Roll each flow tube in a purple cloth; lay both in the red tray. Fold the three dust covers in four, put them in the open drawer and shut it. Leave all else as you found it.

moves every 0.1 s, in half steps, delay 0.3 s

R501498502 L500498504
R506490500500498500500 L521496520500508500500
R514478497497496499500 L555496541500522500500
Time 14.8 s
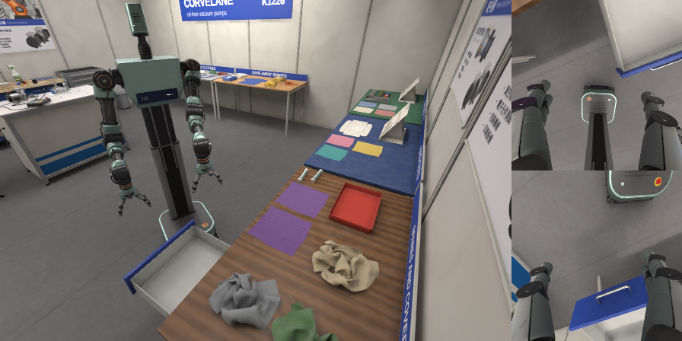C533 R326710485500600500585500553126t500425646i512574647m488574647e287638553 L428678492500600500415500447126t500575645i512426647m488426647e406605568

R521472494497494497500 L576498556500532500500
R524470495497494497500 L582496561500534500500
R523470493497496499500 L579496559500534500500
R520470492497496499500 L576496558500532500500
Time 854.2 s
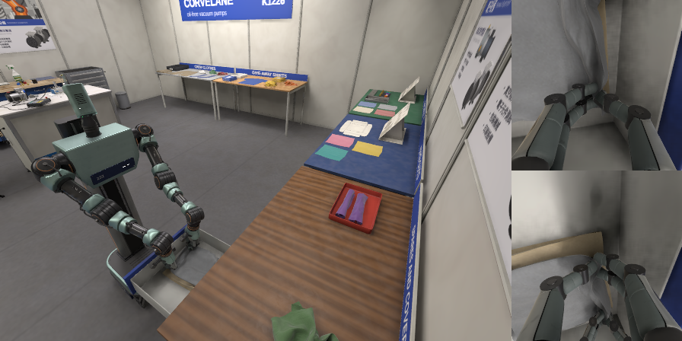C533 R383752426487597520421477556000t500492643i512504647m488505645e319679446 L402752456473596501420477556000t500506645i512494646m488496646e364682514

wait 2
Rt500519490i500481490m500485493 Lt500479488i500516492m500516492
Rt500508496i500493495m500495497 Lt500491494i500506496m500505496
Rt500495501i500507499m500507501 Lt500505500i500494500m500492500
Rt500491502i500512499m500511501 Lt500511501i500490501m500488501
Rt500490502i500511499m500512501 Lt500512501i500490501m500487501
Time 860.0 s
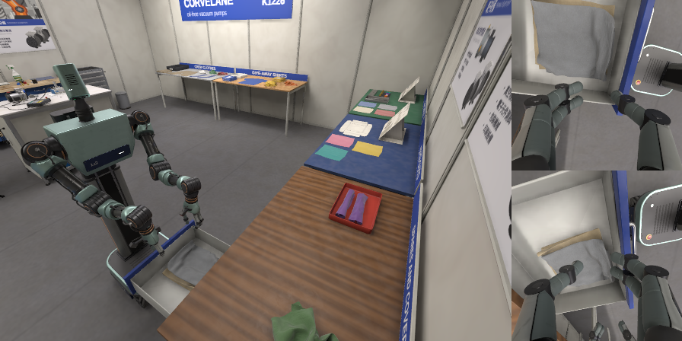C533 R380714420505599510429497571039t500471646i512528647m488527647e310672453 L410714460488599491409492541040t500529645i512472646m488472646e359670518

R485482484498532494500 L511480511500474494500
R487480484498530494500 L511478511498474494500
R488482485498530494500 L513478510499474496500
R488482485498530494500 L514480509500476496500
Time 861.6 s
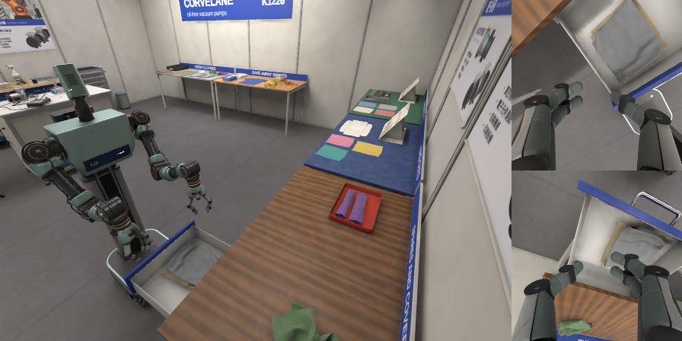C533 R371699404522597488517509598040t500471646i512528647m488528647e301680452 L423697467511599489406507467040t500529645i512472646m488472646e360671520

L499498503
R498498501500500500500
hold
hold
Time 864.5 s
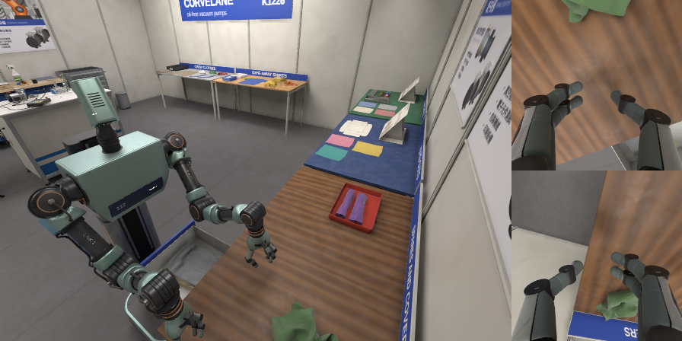C533 R446698321523596484526509596040t500471646i512528647m488528647e374680372 L500695388514599490410508457040t500529645i512472646m488472646e433671441

B521495500
B514497501
B506499500
hold
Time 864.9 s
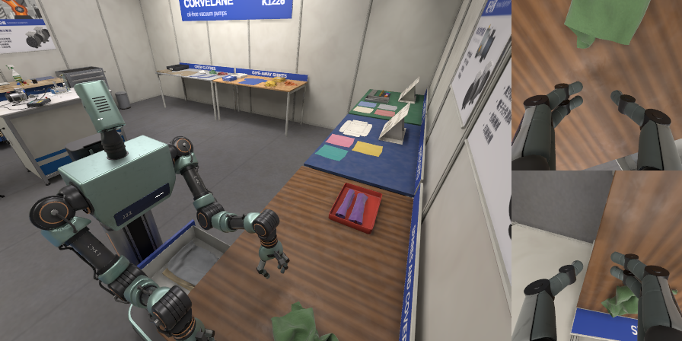C533 R456698311523596484526510596040t500471646i512528647m488528647e384680361 L510695378514599490410508457040t500529645i512472646m488472646e444671430

hold
hold
hold
L503504497
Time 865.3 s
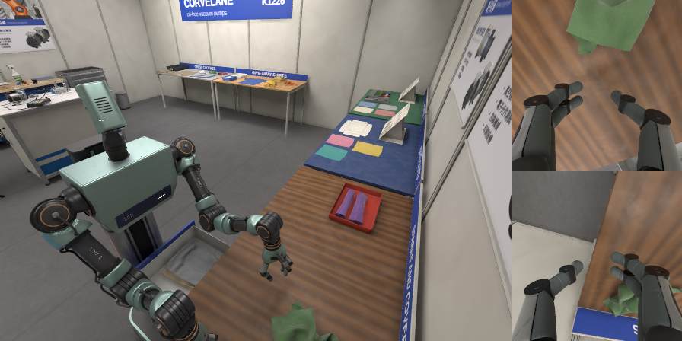C533 R457697310523596484526510596040t500471646i512528647m488528647e387680358 L511695376514599490410508457040t500529645i512472646m488472646e446671427

L518516486499500498500
L533530474499500496500
L539538468497500497500
L541540467496500495500
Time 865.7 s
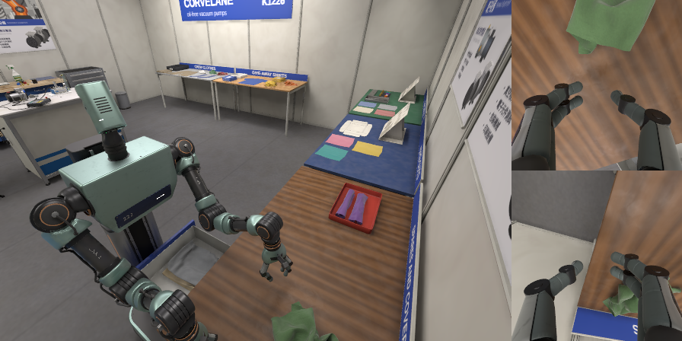C533 R458698309523596484526510596040t500471646i512528647m488528647e387680358 L512696375514599490410508457040t500529645i512472646m488472646e446671427

L543540466
L538534470496500495500
L523518482
L507504495
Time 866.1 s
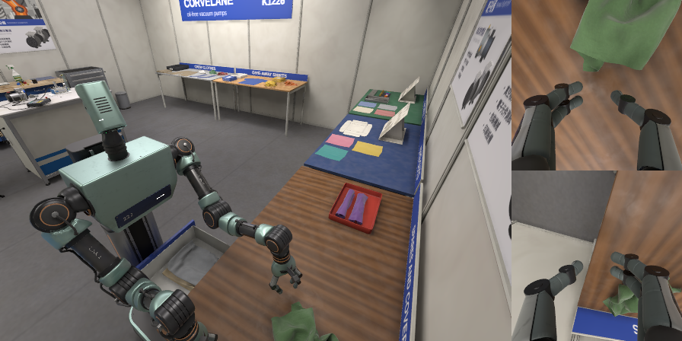C533 R458698309523596484526510596040t500471646i512528647m488528647e387680358 L521705368516598489410510457040t500529645i512472646m488472646e452666426

L498498501499500498500
hold
L499498503
L513508506504506494500
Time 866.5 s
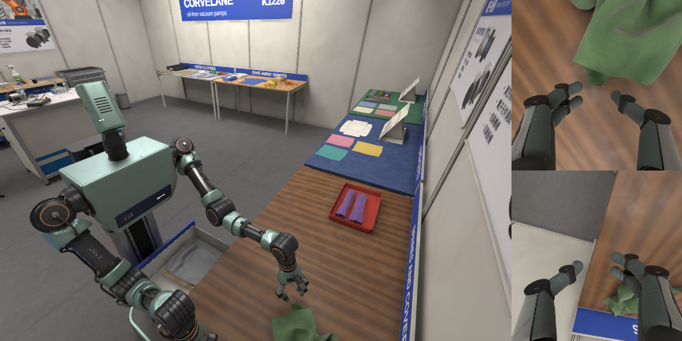C533 R458698309523596484526510596040t500471646i512528647m488528647e387680358 L526709365518598487411511456040t500529645i512472646m488472646e456661424

L527518509506514489500
L534520510508516488500
L534520510508516488500
L531520509508516486500
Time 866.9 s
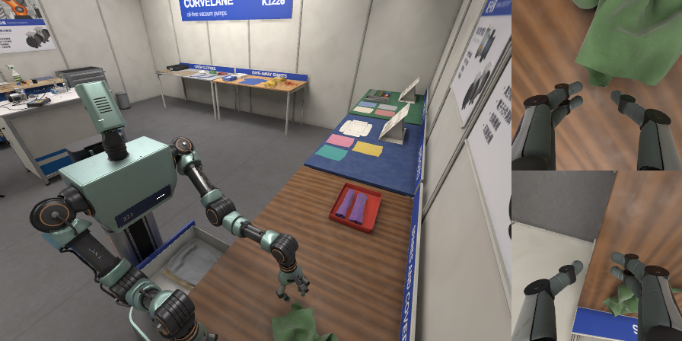C533 R458698309523596484526510596040t500471646i512528647m488528647e387680358 L528711365520597489410514460040t500529645i512472646m488472646e456661424

L530520510506514487500
L516518507503508492500
L503516501
L497514497
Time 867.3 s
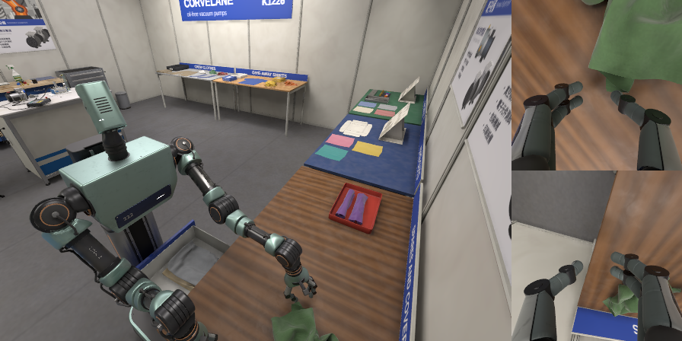C533 R458698309523596484526510596040t500471646i512528647m488528647e387680358 L536716367528596492407525472040t500529645i512472646m488472646e459657425

L495512498
L496508500
L497504503
L497504503
